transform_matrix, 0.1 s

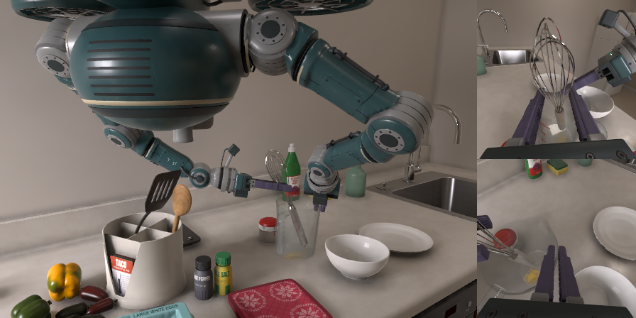R 321 -291 136, 71 1 -71, -6 -100 -7, 6. L 325 -196 184, 29 -94 -17, -93 -32 17, 39. Camera -609 -277 470, 95 21 -22, 22 -98 0
right matrix: 0.703 -0.057 0.709 0.321 -0.091 -0.996 0.011 -0.291 0.705 -0.072 -0.705 0.136; gripper: 0.006
left matrix: 0.216 -0.933 0.289 0.325 -0.107 -0.317 -0.942 -0.196 0.971 0.173 -0.168 0.184; gripper: 0.039

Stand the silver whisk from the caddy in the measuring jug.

right matrix: 0.702 -0.056 0.710 0.321 -0.092 -0.996 0.012 -0.291 0.706 -0.074 -0.705 0.136; gripper: 0.000
left matrix: 0.216 -0.932 0.290 0.325 -0.100 -0.316 -0.943 -0.196 0.971 0.175 -0.161 0.176; gripper: 0.000
